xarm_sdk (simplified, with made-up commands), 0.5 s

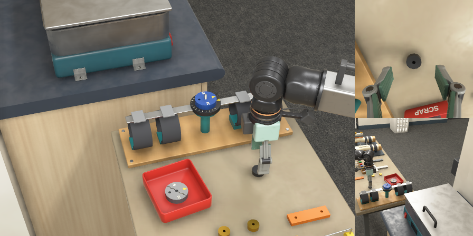R 659 -385 56, 0 0 -100, 17 99 0, 66. Camera 1038 400 975, -17 -71 -68, -97 25 -2
arm.set_servo_cartesian([659.4, -385.4, 56.2, 179.9, 0.1, 170.4])
arm.set_gripper_position(588)

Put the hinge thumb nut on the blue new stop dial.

arm.set_servo_cartesian([659.5, -385.5, 18.9, 179.9, 0.0, 170.4])
arm.set_gripper_position(402)
